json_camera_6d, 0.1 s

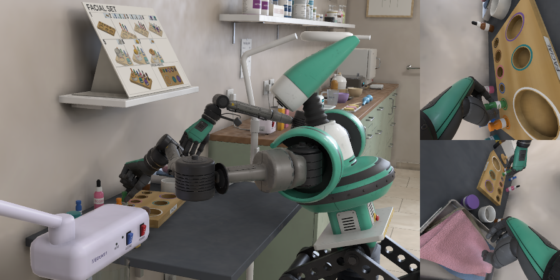R -57 57 2142, -23 81 55, -60 32 -73, 26, tips 15 26 124, 21 68 125, 4 67 125, -13 67 122, -27 70 109. L -255 172 1772, -57 82 -9, 38 16 -91, 6, tips 16 -31 124, 16 -58 126, 7 -45 63, -10 -43 56, -22 -41 51. Base. Camera 1343, 2 -98 -18
{"right": {"position": [-0.057, 0.057, 2.142], "rotation": [0.765, 0.494, -0.413, -0.603, 0.325, -0.729], "gripper": 0.026, "thumb": [0.015, 0.026, 0.124], "index": [0.021, 0.068, 0.125], "middle": [0.004, 0.067, 0.125], "ring": [-0.013, 0.067, 0.122], "little": [-0.027, 0.070, 0.109]}, "left": {"position": [-0.255, 0.172, 1.772], "rotation": [0.732, 0.552, 0.400, 0.376, 0.162, -0.912], "gripper": 0.006, "thumb": [0.016, -0.031, 0.124], "index": [0.016, -0.058, 0.126], "middle": [0.007, -0.045, 0.063], "ring": [-0.010, -0.043, 0.056], "little": [-0.022, -0.041, 0.051]}, "base": [0.000, 0.000, 0.000]}

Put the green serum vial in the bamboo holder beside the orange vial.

{"right": {"position": [-0.057, 0.057, 2.142], "rotation": [0.765, 0.494, -0.413, -0.603, 0.325, -0.729], "gripper": 0.026, "thumb": [0.015, 0.026, 0.124], "index": [0.021, 0.067, 0.125], "middle": [0.004, 0.067, 0.125], "ring": [-0.013, 0.068, 0.122], "little": [-0.027, 0.069, 0.109]}, "left": {"position": [-0.255, 0.175, 1.773], "rotation": [0.731, 0.552, 0.400, 0.376, 0.163, -0.912], "gripper": 0.000, "thumb": [0.018, -0.046, 0.119], "index": [0.018, -0.044, 0.120], "middle": [0.007, -0.045, 0.063], "ring": [-0.010, -0.043, 0.056], "little": [-0.021, -0.040, 0.052]}, "base": [0.000, 0.000, 0.000]}
